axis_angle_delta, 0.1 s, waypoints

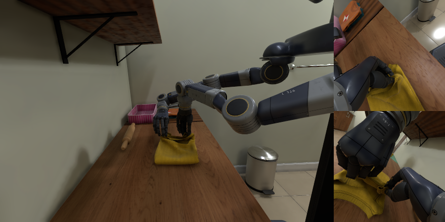R 589 -202 72, 0 45 -89, 1 89 45, 0, tips 15 38 124, 22 51 126, 7 50 125, -13 47 121, -28 49 109. L 468 -199 72, -2 41 -91, -5 91 41, 0, tips 15 -40 125, 21 -55 126, 2 -53 126, -13 -47 122, -28 -50 109. Base. Camera 521 521 394, 7 -96 -27, -100 -6 -5

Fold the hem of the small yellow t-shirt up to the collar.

right position: 0.0 -0.1 -0.2; rotation: -0.98 0.13 0.13 0.1; thumb: 0.5 3.7 -2.1; index: -0.3 -2.4 -1.2; middle: -0.2 -1.1 -0.6; ring: 0.0 0.1 0.1; little: 0.0 0.1 0.0
left position: 0.0 -0.1 -0.1; rotation: -0.69 -0.73 -0.02 0.2; thumb: 0.6 -4.1 -2.4; index: -0.1 2.2 -1.0; middle: 0.3 1.2 -0.6; ring: 0.0 0.0 0.0; little: 0.0 0.0 0.0
base: -0.1 0.0 0.0
